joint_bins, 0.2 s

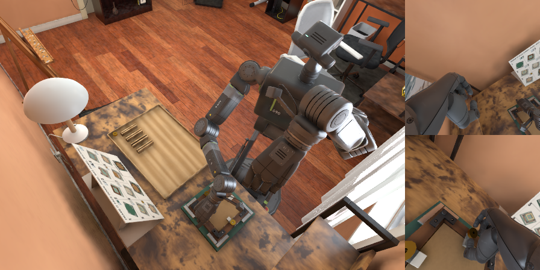R joints 45 13 -54 82 10 -80 59, 559 -65 52, 0 0 -100, 99 -16 0, 16, tips 17 25 106, 17 70 108, 7 43 71, -10 40 62, -22 40 56. L joints 121 -1 -56 33 65 -98 18, 581 35 621, 0 0 -100, -97 25 0, 6, tips 17 -32 106, 18 -62 108, 6 -43 74, -10 -41 66, -22 -39 59. Torso joints 321. Base. Camera 893 35 1145, -53 -27 -81, -56 82 8

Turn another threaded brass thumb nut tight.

134 147 124 128 184 173 46 43 128 128 128 128 128 128 128 128 129 128 129 128 128 128 128 128 128 128 128 128 128 128 15 128 128 128 128 128 128 128 128 128 128 128 128 128 128 128 128 128 128 128
